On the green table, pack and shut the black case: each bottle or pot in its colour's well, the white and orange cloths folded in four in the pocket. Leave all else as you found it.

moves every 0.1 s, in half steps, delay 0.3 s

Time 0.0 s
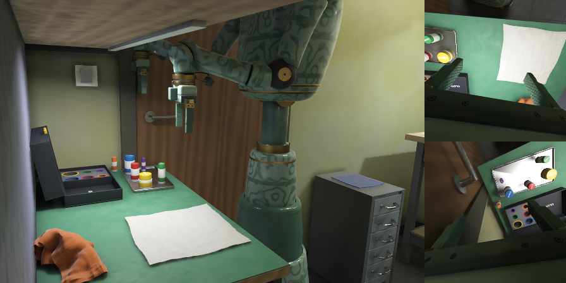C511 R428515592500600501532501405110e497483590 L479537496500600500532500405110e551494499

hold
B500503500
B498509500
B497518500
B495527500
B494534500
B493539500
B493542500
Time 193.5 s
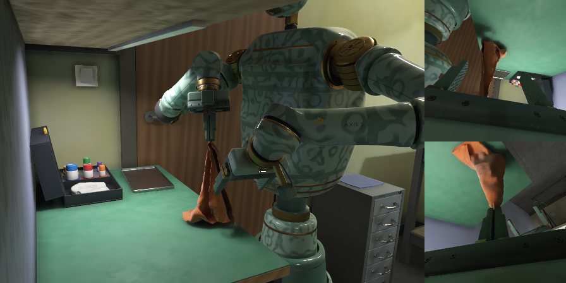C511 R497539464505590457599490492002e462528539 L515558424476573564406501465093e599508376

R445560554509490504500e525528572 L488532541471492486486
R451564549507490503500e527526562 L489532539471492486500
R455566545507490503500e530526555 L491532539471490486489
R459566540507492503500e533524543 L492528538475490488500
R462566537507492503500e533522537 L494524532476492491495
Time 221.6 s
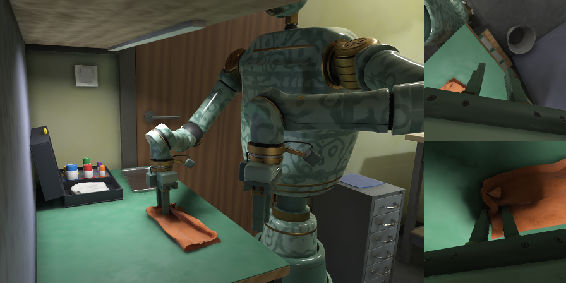C511 R465598480503600497552496415022e481551552 L525568399500600500462500408036e593504375

R508504490
R508504490
R508504490
R507504492
R507504494
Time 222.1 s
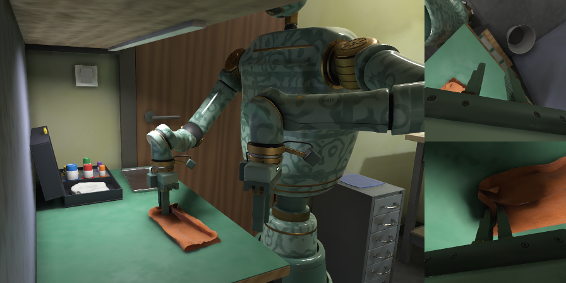C511 R466597479502600497552496415009e482551550 L525568399500600500462500408036e593504375

R507502494
R507502492
R507500494
R507492494
R507480494
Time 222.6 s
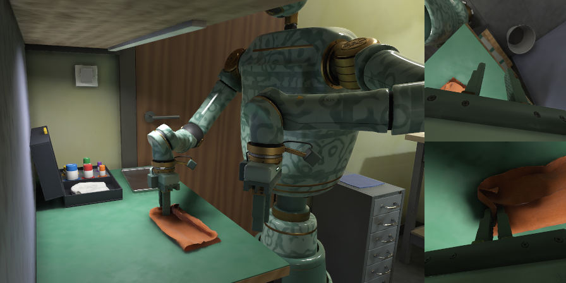C511 R467597477502600497552496415009e482551549 L525568399500600500462500408036e593504375

R507468494
R505460493e494494489
R504464495
R501474496
R501488498
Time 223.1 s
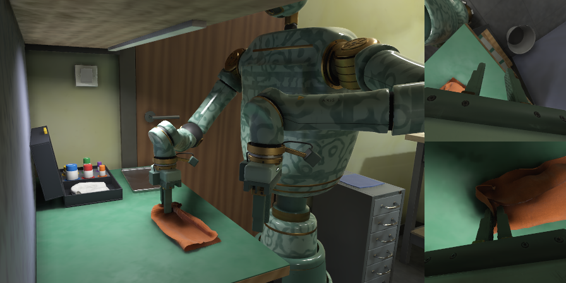C511 R469594476503600496552496415008e481550547 L525568399500600500462500408036e593504375

hold
hold
hold
R505484493
R511466483
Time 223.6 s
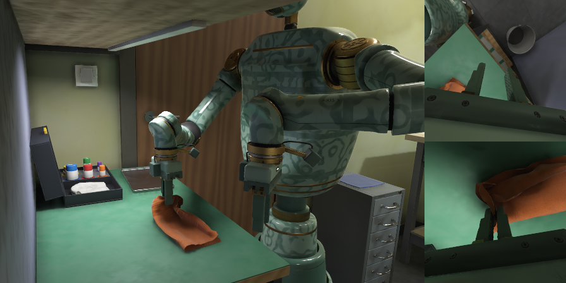C511 R469588475503600496552496415008e480549546 L525568399500600500462500408036e593504375

R522450466
R534444451
R542456437
R546474428e511480423
R549496425502500501500e533492421
